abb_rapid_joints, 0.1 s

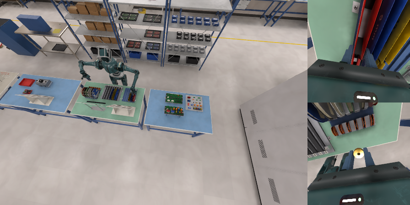R joints 137 88 -123 126 -80 100 -141, 320 -369 217, 0 0 -100, -1 -100 0, 29. L joints 100 78 -121 89 92 -69 11, 413 500 48, 1 0 -100, 1 -100 0, 34. Torso joints 493. Base. Camera 1325 1028 1799, -41 -7 -91, -15 99 0
T_ROB_R: MoveAbsJ [136.8,87.6,-123.1,126.0,-80.4,100.2,-140.7], vmax, fine, tool0;
T_ROB_R: g_MoveTo 28.8;
T_ROB_L: MoveAbsJ [100.4,78.2,-120.6,89.2,92.4,-69.3,10.7], vmax, fine, tool0;
T_ROB_L: g_MoveTo 34.4;
Set_torso [493.3];
Set_base [0.0,0.0,0.0];

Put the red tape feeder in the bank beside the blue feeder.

T_ROB_R: g_MoveTo 0.0;
T_ROB_L: MoveAbsJ [100.5,78.2,-120.6,89.3,92.4,-69.5,10.6], vmax, fine, tool0;
T_ROB_L: g_MoveTo 0.4;
